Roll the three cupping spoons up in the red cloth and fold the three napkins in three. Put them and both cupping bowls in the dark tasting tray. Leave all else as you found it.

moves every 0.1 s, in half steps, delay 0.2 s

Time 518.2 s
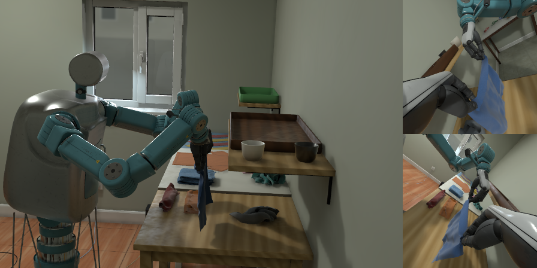C512 R502612646503599513530486594000t514539625i518551626m506550627e443608592 L504612692508599489444513582000t515458623i520444625m504448623e463606772

hold
hold
hold
hold
hold
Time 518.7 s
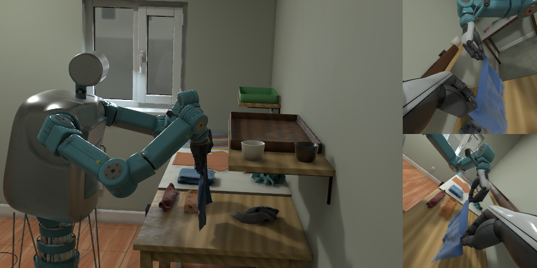C512 R502612646503599513530486594000t514539625i518551626m506550627e443608592 L504612692508599489444513582000t515458623i520444625m504448623e463606772

hold
hold
hold
hold
hold
hold
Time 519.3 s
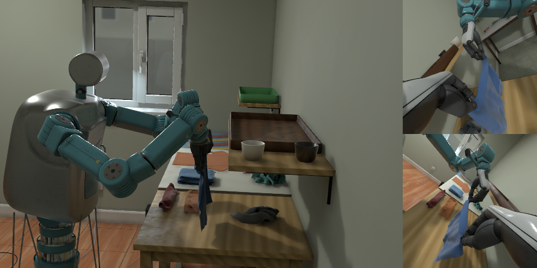C512 R502612646503599513530486594000t514539625i518551626m506550627e443608592 L504612692508599489444513582000t515458623i520444625m504448623e463606772

hold
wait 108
R514502498500500498500 L516502500
R530504498502500498500 L530504496498500498500
R540508498 L538508495
R538512501504500499500 L536512495496500499500
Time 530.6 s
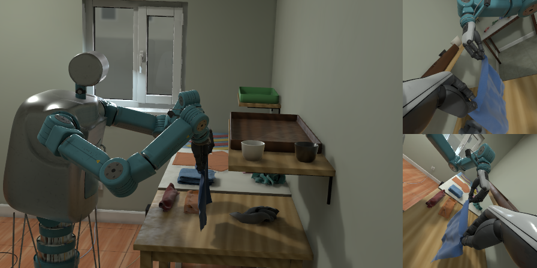C512 R503612646504599514530486594000t514539625i518551626m506550627e444608593 L506612692508599489444514582000t515458623i520444625m504448623e463606772

R522514501504502499500 L524514497
R504520501 L506518497497500496500
R484526500500504498500 L484526500
R468532502500504498500 L468534502
R462534501500504500500 L462536503
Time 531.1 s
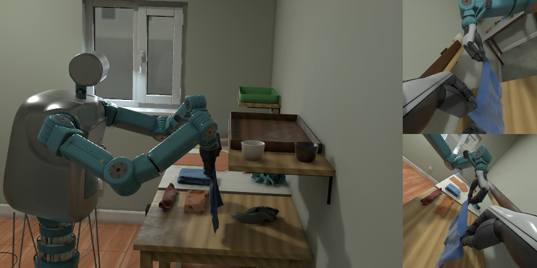C512 R509616646504599516531483594000t514539625i518551626m506550627e446608596 L511615691510599486444517581000t515458623i520445625m504448623e463607770

R462534501500504500500 L462534501500502502500
R466532503498504500500 L466534501502502502500
R466532503 L468532500502500502500
R466534503498502502500 L468532502502500502500
R466534503498504502500 L466534503503500504500
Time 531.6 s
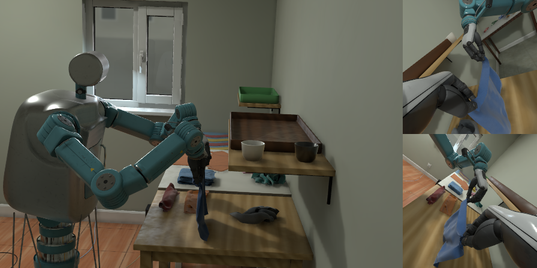C512 R500624646506599515534484593000t514539625i518551626m506550627e438616590 L502624691510599487445516582000t515458623i520445625m504448623e459615775

R468532502496504503500 L466534503
R468532500 L468532502502500502500
R468534502498502502500 L470532502504500501500
R470534502498504500500 L470534502
R470534502498506500500 L468534502502500502500
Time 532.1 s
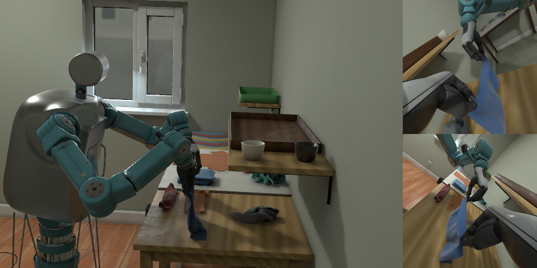C512 R492632647505599513536487592000t514539625i518551626m506550627e430621586 L494632692508599489444514582000t515458623i520445625m504448623e456621778

R470534502498506500500 L470534502502500502500
R470532502498504502500 L472532502502500502500
R474530500498504502500 L474530502
R478524501498504502500 L478526501502500502500
R482520500 L482522500
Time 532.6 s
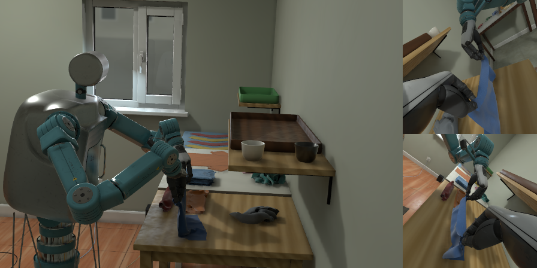C512 R483642648505599511541488591000t514539625i518551626m506550627e421625582 L486642692507599491444511582000t515458623i520445625m504448623e452626780

R486516500498502500500 L486516502
R490512499 L488512502
R494508499
hold
hold
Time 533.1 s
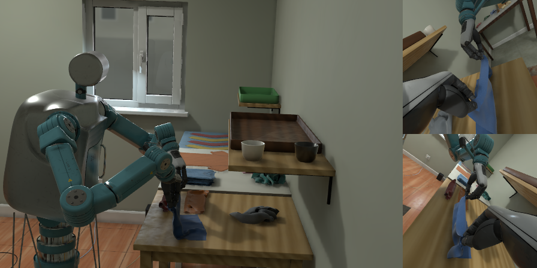C512 R479646648504599509543490590000t514539625i518551626m506550627e417627580 L481646693506599492444510582000t515458623i520445625m504448623e449629781

hold
R500500500
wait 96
R506498503 L503502504500500502500
R513498504498500500500 L507504505500498502500
R519496507 L511504509502496502500
R523496509498500502500 L513506508502496500500
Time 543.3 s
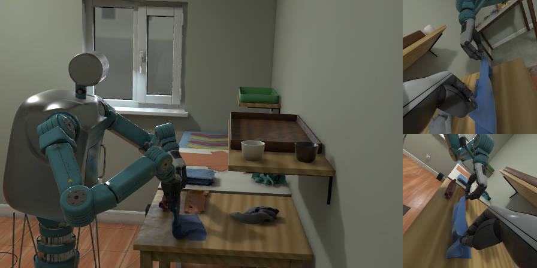C512 R480646648504599509543490590000t514539625i518551626m506549626e417627580 L482647693505600492444510582000t515458623i520445625m504448623e449629782

R528498510496500503500 L516506510502496500500
R532498512 L518508512502494502500
R534498511496502501500 L518508512502494502500
R534498509496502501500 L517508510502494502500
R532500510496500501500 L519510507502494502500
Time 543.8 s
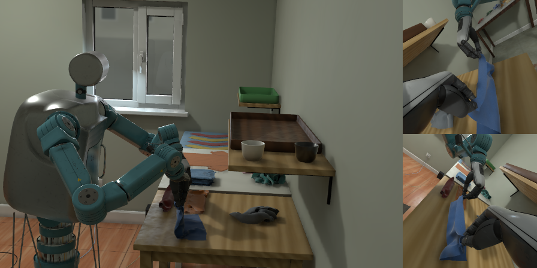C512 R487646651503600507543493590000t514539625i518551626m506549626e424627585 L486648695505600494440508580000t515458623i520445625m504448623e449629782

R531500508 L521510507
R533502506 L521510505500498500500
R533504506 L521510505
R533508504 L521510503
R533510504 L521510503
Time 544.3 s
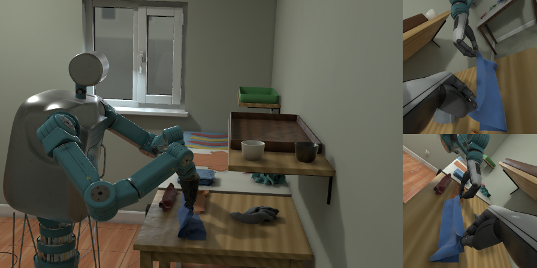C512 R495646653502600505543495590000t514539625i518551626m506549627e431626591 L491651697504600495437506577000t515458623i520445625m504448623e449628782

R535512503 L521510503
R533514504 L521512503
R533514502 L521512503
R531516502 L521514503
R531516502 L521514503
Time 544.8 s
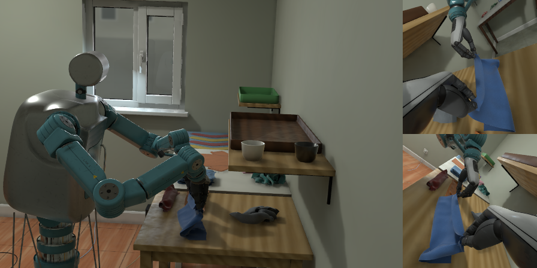C512 R504649654502600505543495590000t514539625i518551626m506550627e436626596 L497654698504600495437506577000t515458623i520444625m504448623e449628781

R531516504 L521516503
R529518502 L521516503
R527520502 L521518503
R527522502 L521520503
R527522502 L521520503
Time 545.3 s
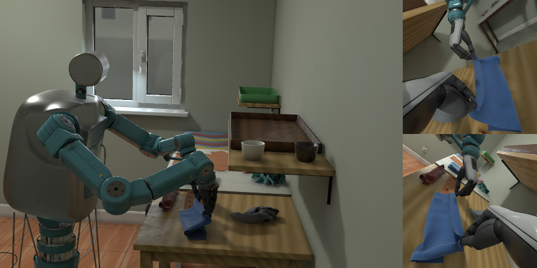C512 R512654655502600505543495590000t514539625i518551626m506549626e440625601 L502657699504600495437506577000t515458623i520445625m504448623e450629780

R527524502 L521520503
R525524503 L518520501
R522524501 L516520502
R520522501 L514520502
R518520501 L512518502
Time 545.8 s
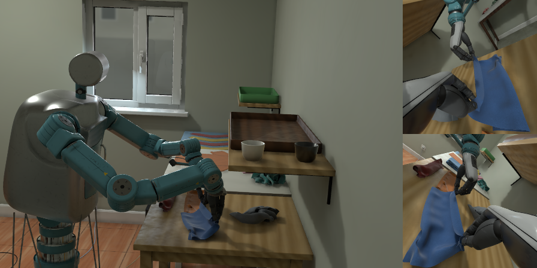C512 R518660656502600505543495590000t514539625i518551626m506549627e444625606 L508662699504600495437506577000t515458623i520444625m504448623e450629779

R514520502 L512516502
R512518500 L510514503
R510514501 L506512501
R508512501 L504510501
R506510499 L504508501
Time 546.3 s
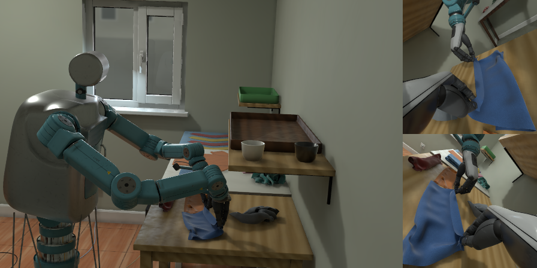C512 R522664656502600505543495590000t514539625i518551626m506550627e446624610 L511666700504600495437507577000t515458623i520444625m504448623e450630777

hold
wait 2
R502500500
R500498500 L498500500502500500500
R496492499498500500500 L496498501502498502500
R490488499496500503500 L494494501503498504500
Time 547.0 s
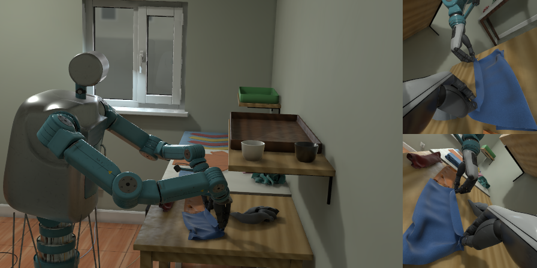C512 R523666656502600505543495590000t514539625i518551626m506550627e447624612 L512668700504600495437507577000t515458623i520444625m504448623e450630777

R486486500496500503500 L492492501505496503500
R484486498496502503500 L490492501505496503500
R480488499 L488492502505498503500
R478488499498500500500 L488492502
R477490497 L488494500502498502500
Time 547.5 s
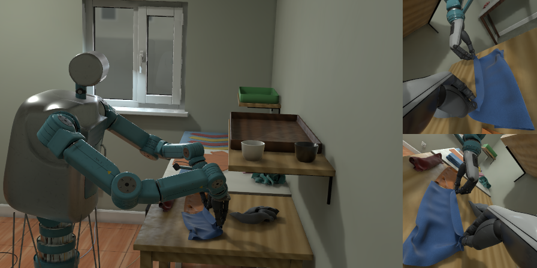C512 R521664657501600502543497590000t514539625i518551626m506550627e446624610 L511666700502600498435503576000t515458623i520444625m504448623e451629776

R477490495 L486496498
R475492495 L484496498500500500500
R473494496 L484498498
R473494496 L484498498
R473498494 L486500498
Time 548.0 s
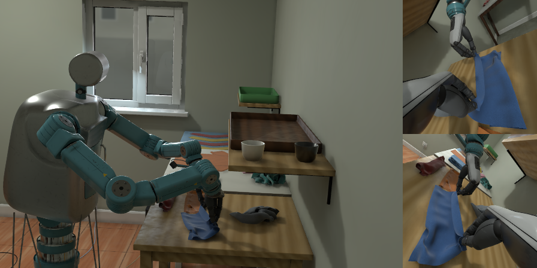C512 R515661656501600501543498590000t514539625i518551626m506549627e442626605 L507665700501600499434501575000t515458623i520445625m504448623e450629777

R475500495 L486500498e497498508
R475504495 L486502498
R475506497 L486502498
R477508497 L484504498
R477510497 L486504498
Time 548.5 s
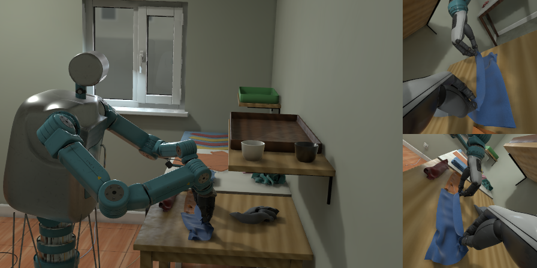C512 R508661655501600501543498590000t514539625i518551626m506549626e438628601 L503665699501600499434501575000t515458623i520445625m504448623e449630779

R477512497 L486506500
R477512495 L486506500
R479512497 L488506500
R481512497 L490506499
R485512496 L492506499
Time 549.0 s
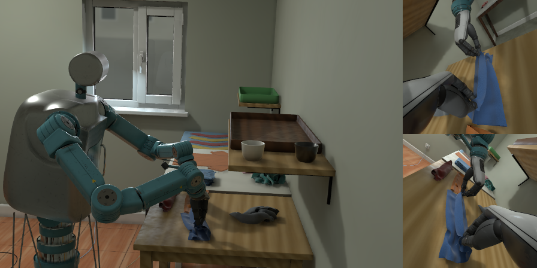C512 R502664654501600501543498590000t514539625i518551626m506549626e433631597 L499666699501600499434501575000t515458623i520445625m504448623e448631780

R488512498 L494504499
R490510499 L494504499
R492506499
R496504499 L498502500
R498504498
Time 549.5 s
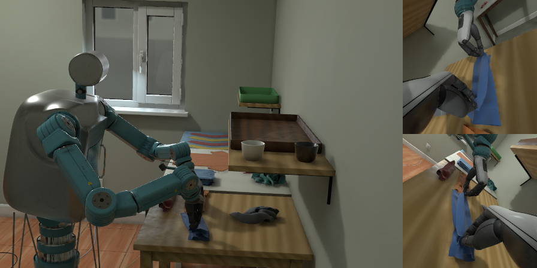C512 R499666654501600502543498590000t514539625i518551626m506549626e430633596 L497667699501600499434501575000t515458623i520445625m504448623e447632780

hold
hold
hold
R498500498498498500500 L494500501500498500500
R496500499498496502500 L490500499
R494500499498494502500 L486500498502496502500
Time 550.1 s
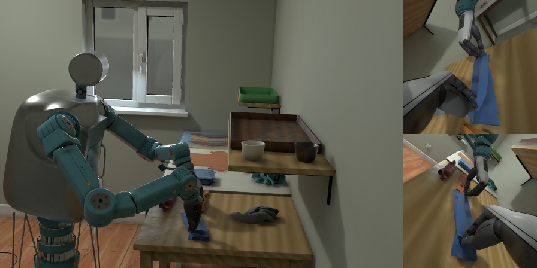C512 R498667654501600502543498590000t514539625i518551626m506549626e429633595 L497668699501600499434501575000t515458623i520445625m504448623e447633780

R494500499498492500500 L486500498502494502500
R494502499498492500500 L486502498
R492502499500494500500 L486504498500496500500
R492506499 L488506500
R492510497 L490510499
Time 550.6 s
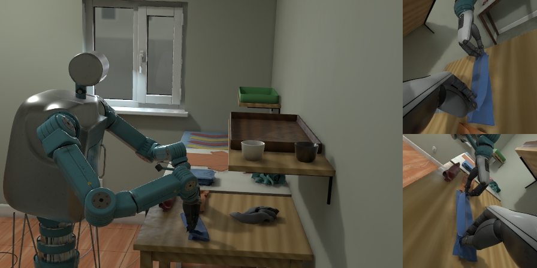C512 R496667653500600500538500592000t514539625i518551626m506549626e429632595 L493668698500600500431500573000t515458623i520445625m504448623e446634780

R496512499 L494514501
R500512500 L498514500
R502514500 L504514501
R504514499 L506512501
R506510501 L506510501
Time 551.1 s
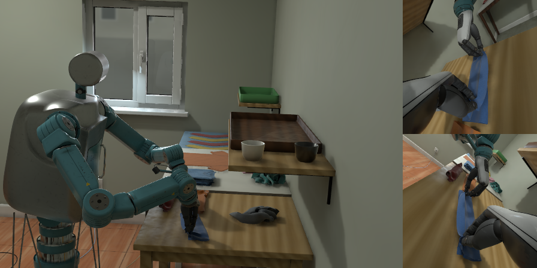C512 R495670653500600501537500593000t514539625i518551626m506549626e428633595 L491670698500600500430500572000t515458623i520445625m504448623e444635780

R506506501 L504508501
R504504499
L502502500
hold
hold
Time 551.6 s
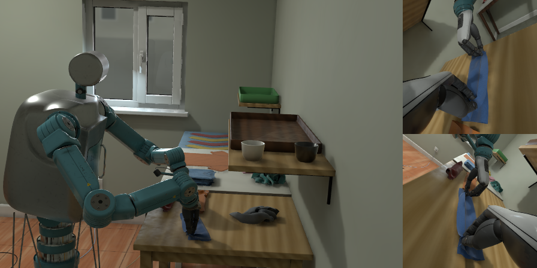C512 R496672653500600500537500593000t514539625i518551626m506549626e428634596 L493673698500600500430500572000t515458623i520445625m504448623e444636780

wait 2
L500502502
R500502500
L500504500
L500504500
hold
L500502500
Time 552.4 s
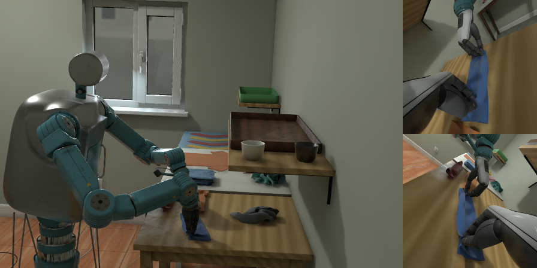C512 R496672653500600500537500593000t514539625i518551626m506549626e428634596 L493673698501600500430500572000t515458623i520445625m504448623e444636780

hold
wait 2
R500502498t503521491i501487494m498492495 L498500502t502487495i500511496m501501500
R499502496t502505497i502500499m498504499 Lt501501499i501499499m500492501
R499500494t502487499i501516500m499518500 L497500505t500517501i501486500m500484501
R499500494t501481500i503520501m500522500 L497500505t500523502i500482500m500484501
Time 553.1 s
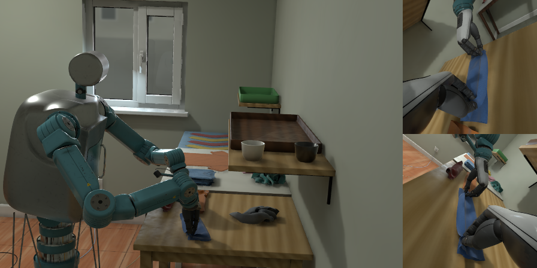C512 R496673653500600500537500593000t513539625i518552626m504549626e428634596 L493674698500600500430500572000t515458623i521445625m504447624e443636780

R497500496t500480500i502520499m500516499 L497500505i500484501m500486501
R497500496t500490500i502510499m500510499 L496500503
R497500496 L496500503i500498500
R499500496 L496500503
R499500496 L496500503
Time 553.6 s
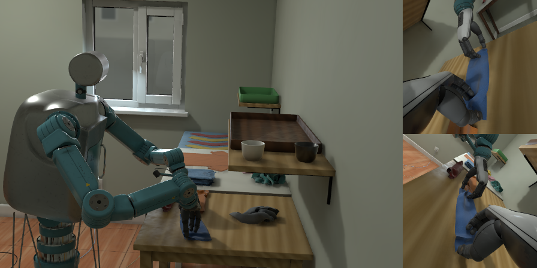C512 R496673652500600500537500593038t515520624i521574625m504573625e427634595 L492674699501600500430500572039t515480625i521426626m504427625e443636781

R499500496 L496500503
R497500496 L497500505
R497500496 L497502505
R497502494
L496504503
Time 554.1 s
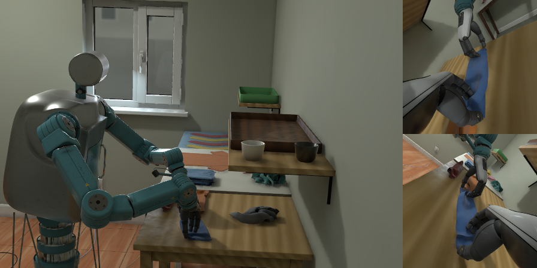C512 R495673651500600500537500593040t515519624i522574625m504574625e427634594 L491674700501600500430500572040t515481625i521426625m504426625e442636782

R499502496 L496504503
R500502498 L498504502
hold
R500502500
hold
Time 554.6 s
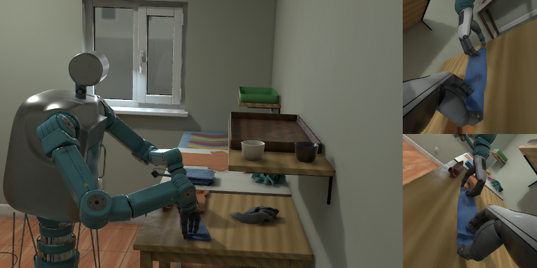C512 R495673650500600500537500593040t515519624i522574625m504574625e426634594 L490675701501600500430500572040t515481625i521426625m504426625e441637783

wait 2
R500494502500496500500t500506500i500496500m500496500 L500494500t500493500i500506500m500506500
R502488502500492500500i500491500 L502488500500498500500t500488500i500511500m500511500
R506488503500490500500t500506500i500496500m500496500 L502486498t500493499i500503500m500501500
R507490505500492500500t500504500i500496500m500496500 L501488496t501486497i500508498m500504499
R509494509500494500500t500503500i500498500m500496500 L503492495t502480493i499512496m500507497
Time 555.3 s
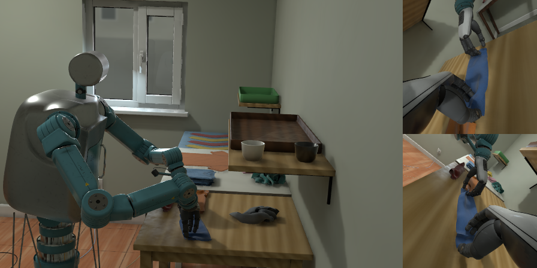C512 R495672650500600500534500594030t515524624i522568625m504571625e427633594 L491673701500600500430500571024t515473625i521433626m504434625e442636783

R512498511498496500500t500500499i499501500m500501500 L507494493t501481494i499513497
R514500510t500506499i499497500m500499500 L509496493t499506503i500498502m500501501
R511500509t500501500i500499500m500498500 L507498491t499509504i501495502
R507500505t500503500i500498500m500498500 L505500493t500499500i500502499m500501500
Rt501511497i500493498m500495499 Lt500505501i500499501m500500501
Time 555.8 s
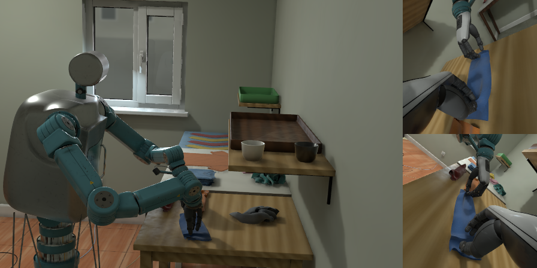C512 R498671652500600500530500595024t515528624i521567625m504569625e431632597 L492671699500600500430500571002t516458621i520442624m504439623e443636781

Rt500501500i500499500m500499500
Rt500504499i500497499m500498499 Lt499507502
Rt499493502i500504501m500501501
Ri500503501
hold
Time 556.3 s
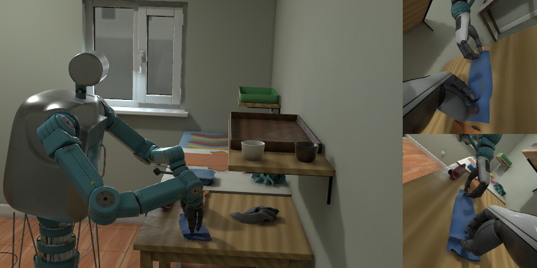C512 R499671653500600500530500595013t516534623i521562624m504564624e432632598 L492671698500600500430500571015t515468624i521438626m504437626e444636780

R500506500 L500504500
R500512500 L500512500
R500518500 L498518500
R500518500 L500518500
R500516500 L500516500
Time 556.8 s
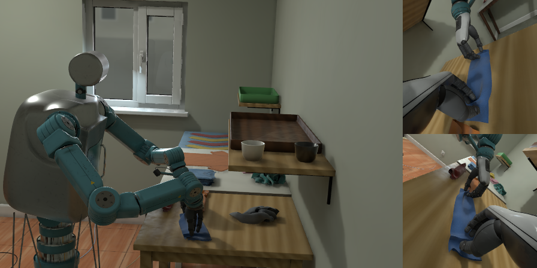C512 R499672653500600500530501595021t515529624i521565625m504565626e432632598 L492673698500600500430500571016t515468625i521438626m504437626e443636780

L500510500
L500508502500500502500
Li501499500
R500504500 L500506502
Rt501499500
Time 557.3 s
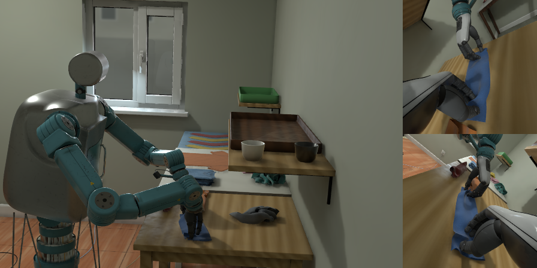C512 R498675653500600500530500595021t515529624i521565625m504565626e431633598 L492675698500600500430500571015t515469625i521439626m504438625e443637780

L500504500
Li500499500m501500500
Li500498500
R500502500
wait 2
Lt501499499
R500504498t501493500i501507500m500507499 L498504502t501506499i500493500m499494500
R499504496t501491500i501508500m500508499 L497504505t501512499i499487499m499487499
R499504494t501491500i501508500m500505500 L495504505t500514500i499486500m499486500
R499504492i500506501 L495504505t500511500i499489500m500489500
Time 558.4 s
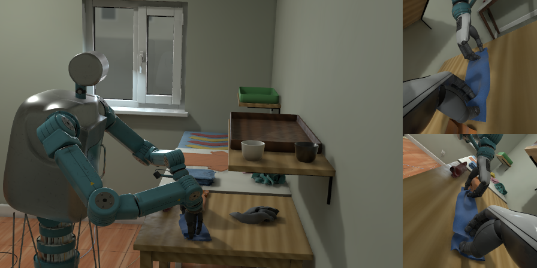C512 R498675653500600500530500595027t515526624i521568625m504569625e431633598 L492675699500600500430500571021t516471624i521434625m504435625e443637780

L497506505t500508500m500494500
R497504496t499504500i499500500 L497506505t500496500i501500500m501500500
Rt500511499i499495499m500498499 L495506507t500486499i501507500m500505500
R500506500500500500500t500516497i499491498m500496499 L495506507t501479497i500512499m500508500
Rt501515497i500490498m500496499 Lt501479495i500514498m500508499
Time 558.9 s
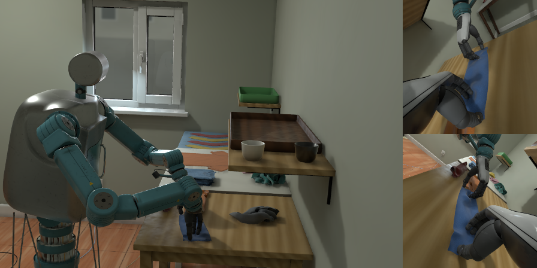C512 R498675652500600500530500595035t516522624i521572625m504572625e430633597 L491675700500600500430500571042t516480624i521423625m504424624e442637781

Rt500508498i500494499 Lt501487497
R500502498t500501500i500499500m500498500 L498504502t500498500i500504500m500503500
Rt500496502i500501501 Lt499505503i500499501
Rt500495502i500502501m500499501 Lt499506503i500497501
Lt499505502m500502501
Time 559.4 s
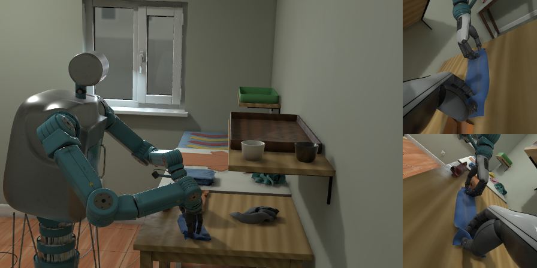C512 R498675652500600500530500595015t516536622i521564624m504569624e430634598 L491675700500600500430500571011t516460620i521437624m504432624e441637782

Lt500504501i500498501
Rt499498501 Lt500504501i500498501
Lm500501500
Rt500498500 Lt500503501
Rt500499500i500501501
R498504498 L498506502i500498501
R488504498500502500500 L490506503
R475504497500504500500t500499500 L482504502500502500500
R467504498500504502500 L476504501500506500500i500499500
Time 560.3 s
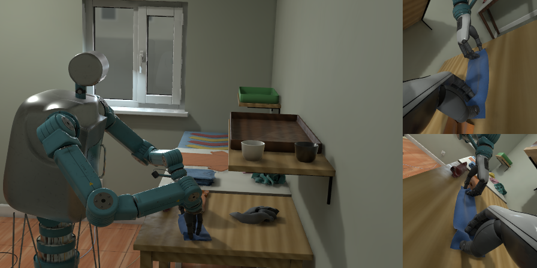C512 R498675652500600500530500595022t515529624i521565625m504568625e430634597 L491675700500600500430500571019t515467623i521434625m504432625e441637782

R467504498498504502500m500499500 L476506499502506502500
R467502498498506500500 L475504497502504502500
R467504498500506500500 L475504497500504502500
R467502496500504502500 L476504499500506502500
R467502498500504502500 L476504499500506502500
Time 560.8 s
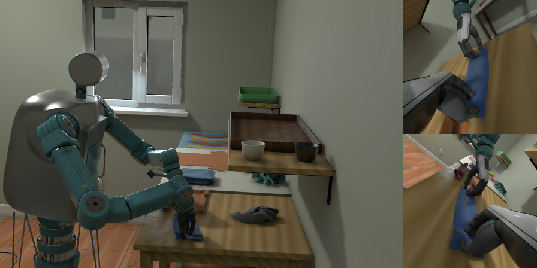C512 R491675651500600500534500594023t515529624i521565625m504568625e424635593 L485675700500600500432500574020t515468624i521432625m504433625e440638784

R467502498500504500500 L478504499500504500500
R465502499500504500500 L476504499500504500500
R465502499500504502500 L476504499502506502500
R467502498500506502500 L476504499502506502500
R469502496 L476504499500506500500
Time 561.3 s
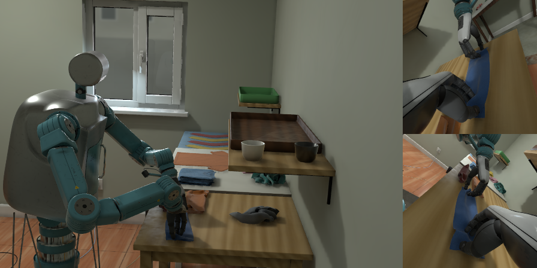C512 R483675651501600500537500593023t515529624i521565625m504568625e417635588 L480675700501600499435501576020t515468624i521432625m504433625e438639785

R467502498500504500500 L476504499
R467502498498504500500 L476504499500504502500
R467502498498504500500 L476504499502506502500
R467502498500506500500 L476504499
R467502498 L476504499500504500500
